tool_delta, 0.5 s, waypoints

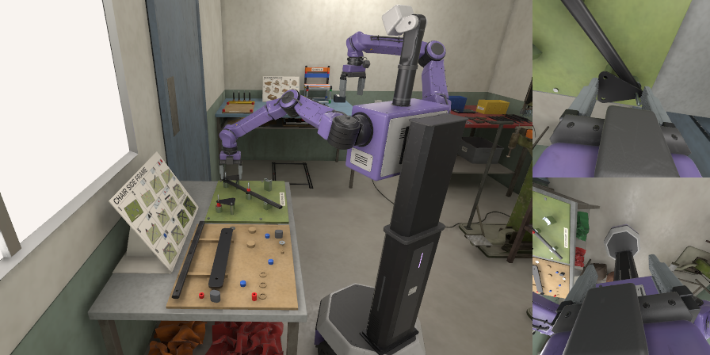R 388 238 1456, 0 100 0, 88 0 47, 94. L -166 629 1397, 0 100 0, -100 0 0, 78. Base. Camera 702, 0 41 91, 100 -1 0

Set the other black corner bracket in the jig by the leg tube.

R500500500 L500500507500500500490 B500500500
